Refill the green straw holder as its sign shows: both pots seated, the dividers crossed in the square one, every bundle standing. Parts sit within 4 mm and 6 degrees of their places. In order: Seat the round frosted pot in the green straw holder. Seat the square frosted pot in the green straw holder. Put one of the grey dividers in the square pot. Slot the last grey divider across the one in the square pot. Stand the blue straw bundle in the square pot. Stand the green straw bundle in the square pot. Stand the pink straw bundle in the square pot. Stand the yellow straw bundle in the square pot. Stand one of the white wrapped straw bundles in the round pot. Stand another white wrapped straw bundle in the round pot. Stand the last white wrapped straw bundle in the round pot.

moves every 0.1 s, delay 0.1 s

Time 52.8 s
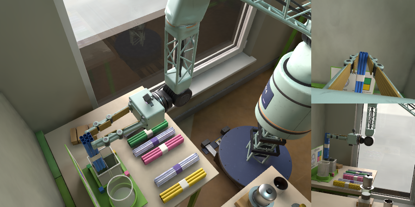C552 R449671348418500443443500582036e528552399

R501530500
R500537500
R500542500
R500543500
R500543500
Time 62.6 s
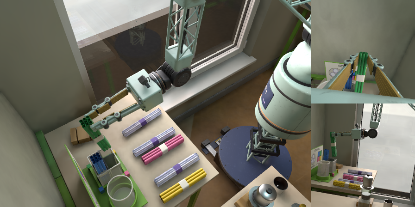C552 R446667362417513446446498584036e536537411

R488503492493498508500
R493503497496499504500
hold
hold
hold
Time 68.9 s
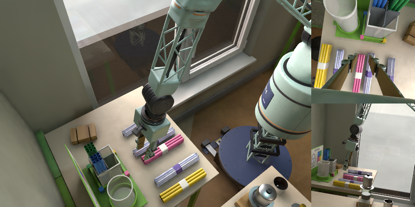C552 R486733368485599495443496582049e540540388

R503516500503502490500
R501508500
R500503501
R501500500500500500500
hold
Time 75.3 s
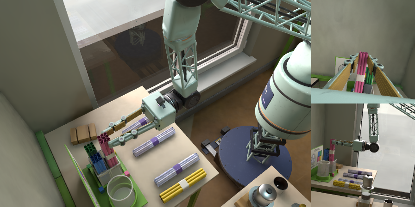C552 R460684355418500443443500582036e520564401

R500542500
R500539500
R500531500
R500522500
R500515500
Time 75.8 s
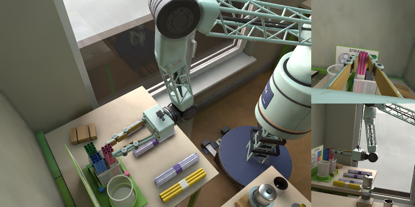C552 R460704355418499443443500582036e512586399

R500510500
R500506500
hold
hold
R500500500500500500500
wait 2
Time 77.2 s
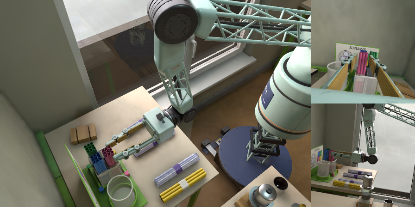C552 R460707355418499443443500582050e510591398

R519502513501500499500
R524502517503500495500
R522500515506500491500
R521501508508500487500
R521505501510500484500
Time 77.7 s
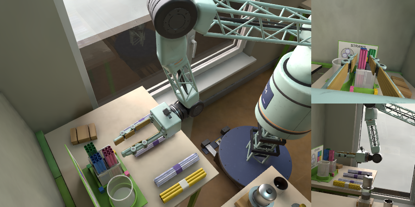C552 R468708361418507444444500583050e511587402

R521509493512499483500
R521510487513498483500
R520510483513498482500
R520511481514498482500
R521511480514498482500
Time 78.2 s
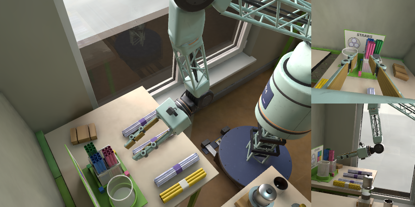C552 R478712357425538447442500582050e522563396

R521512478514498482500
R521512478514498482500
R521512477515498482500
R522512477514499482500
R522512477514500482500
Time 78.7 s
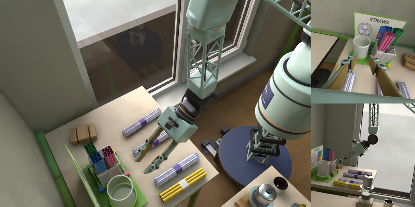C552 R489718346442568456439499579050e540542384

R523513478514500482500
R522513478514501483500
R522515478513502483500
R521517479513502482500
R518519482512503482500
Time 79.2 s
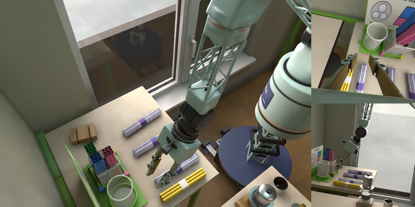C552 R501726333467591477440499580050e555535368

R516520484512503483500
R514523487511504484500
R512523490510504485500
R507520494507504487500
R503514498505503491500
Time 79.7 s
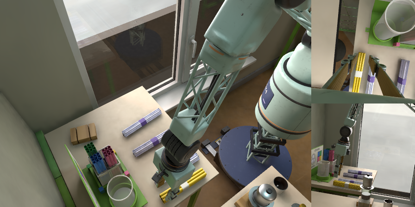C552 R508736326491600495445499583050e554543358

R501508500502502495500
hold
hold
hold
R501506500500500501495
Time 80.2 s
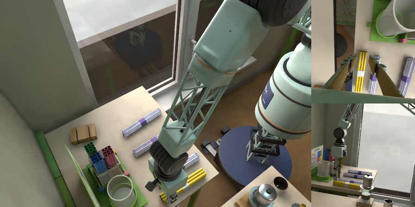C552 R509739326500600500447500585050e551549356

R500511500
R500515500
R499513500
R500512500
R500510500
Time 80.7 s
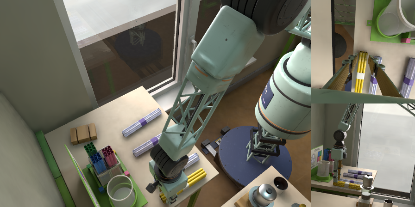C552 R509744326500600500447499585045e549553354

R500506500
R500502500
hold
R500500500500500500487
hold
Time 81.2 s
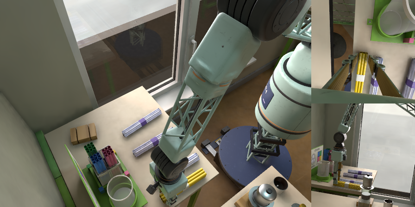C552 R509747326500600500447500585045e548555354

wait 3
R500500500500500500494
hold
hold
R500486500
R500471500499499501500
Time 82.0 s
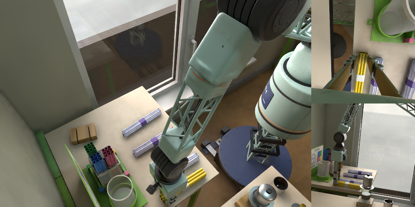C552 R509747326500600500447499585036e548555354

R500457500497498504500
R500455501495496508500
R498453502492495512500
R497452503490495515500
R495452505489495516500
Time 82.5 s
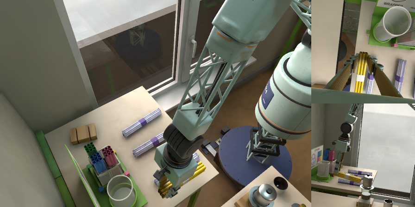C552 R508725326485598490443500582036e558537361

R493452508489495515500
R490452511489497515500
R488454514489498515500
R483456520488499516500
R478458526488500516500
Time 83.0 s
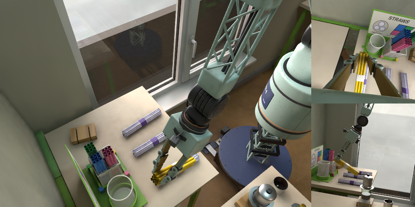C552 R503700331460587470438498578036e570517376

R473464531487501516500
R469469535488502516500
R466472539487503517500
R465474540487504517500
R465475540487505517500
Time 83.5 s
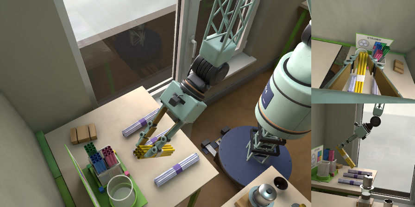C552 R489682349438564455440499580036e566512395

R465476540487505517500
R464478536487504517500
R462480532487503518500
R459484524487503519500
R457487516487502519500
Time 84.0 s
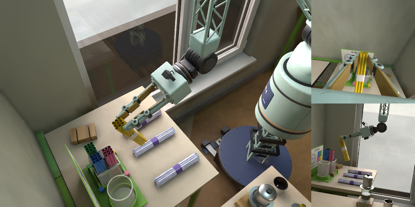C552 R472670367422535448445500583036e550521411

R457493504488500518500
R462499495489498517500
R472503492491498514500
R482504493493499510500
R491503495
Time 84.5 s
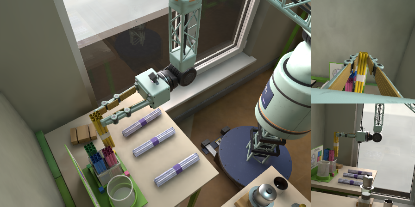C552 R454666367418504443443500582036e530544416

R496503497499500502500
hold
hold
hold
hold
R499509500
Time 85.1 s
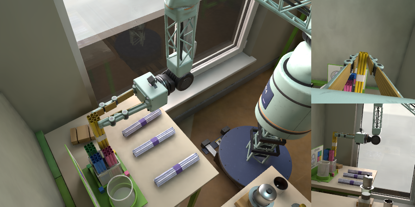C552 R452667366418500443443500582036e526549415

R499517500
R499523500
R500524500
R500531500
R499539500
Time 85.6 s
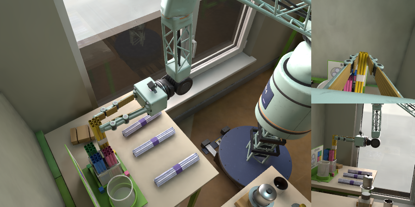C552 R452675366418500443443500582036e522557414

R500542500
R500539500
R500531500
R500524500
R500521500
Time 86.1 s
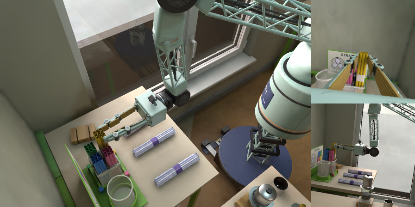C552 R452694366418499443443500582036e512577413

R500520500
R501519500
R501516500
R500514500
R499511500
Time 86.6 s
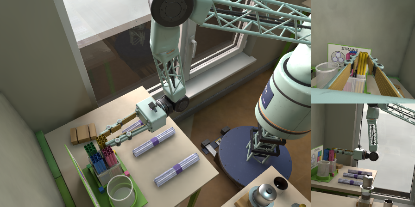C552 R452704366418500443443500582036e509587412

R500506500
hold
hold
hold
R500502500500500499510
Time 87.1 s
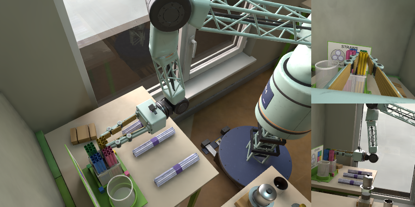C552 R452707366418499443443500582036e508590412

R500502500500500499503
hold
R501493500
R501483500
R500476500
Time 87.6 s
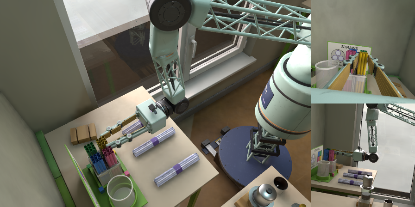C552 R452706366418500443443500582040e508589412

R499474500
R502478501502500499500
R506482504503501498500
R509491508507501495500
R511499510511502491500
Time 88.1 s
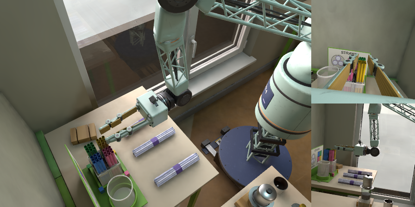C552 R454695367417504444444499583040e513575413

R511505514514502488500
R510511515516502487503
R507514518516502487500
R505516517516502486504
R504517518517502486500
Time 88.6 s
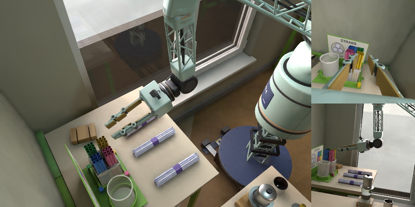C552 R458700376420535452445488583044e524553416

R503517518517503486500
R503518518517503485500
R503519518516502484500
R502519519516502484500
R501519520515502484503
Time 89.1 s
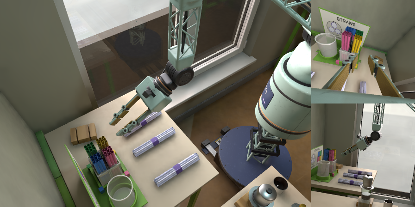C552 R460709384429561465444480580044e532541415

R503520520514503483500
R503520521514503482504
R502520520513503482500
R502521518512502482500
R502522518510503481500
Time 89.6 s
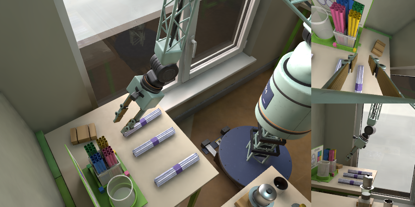C552 R461720395449584483440479577048e537535414

R502522517509503481500
R501523516508502481500
R501525514507502480503
R500524511505502481500
R500524511503502482500
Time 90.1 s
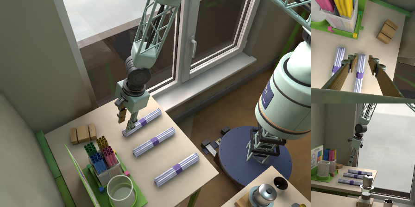C552 R463732402480598497437490577050e532541413

R501521506502501485500
R501516503501501489500
R501509501501500494500
hold
hold
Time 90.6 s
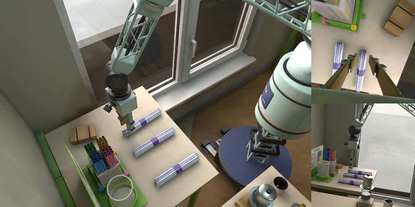C552 R463740405501600500437501578051e523554415

hold
R499507499500500501497
R500514500
R500519500
R500517500
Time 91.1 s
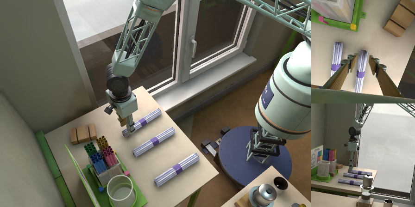C552 R463743405500600500437500578051e522556414

R500517500
R500516500
R500510500
hold
hold
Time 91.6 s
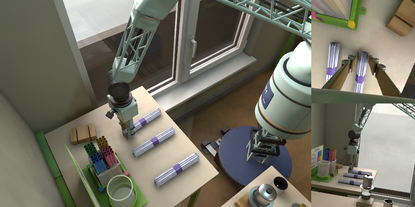C552 R463751405500600500437500578048e519562414

R500499500500500500485
hold
R500500500
hold
R500500500500500500493
R500500500500500500504
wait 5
R500487500
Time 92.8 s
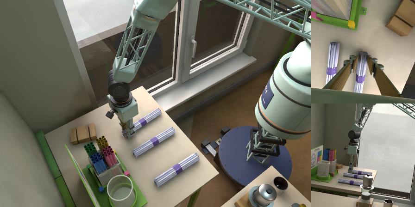C552 R463750405500600500437500578037e519562414

R500473500500501501500
R500458500499501505500
R500454500499502509500
R500451499498503513500
R500449496497504516500
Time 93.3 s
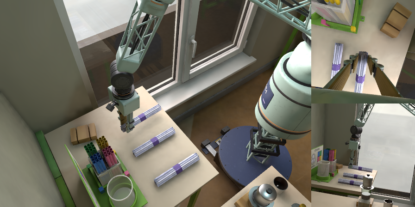C552 R463736405492600499439496579037e527549415

R501449493496503518500
R502450491495503518500
R502451486495502518500
R503452481494501517500
R505455473493500517500
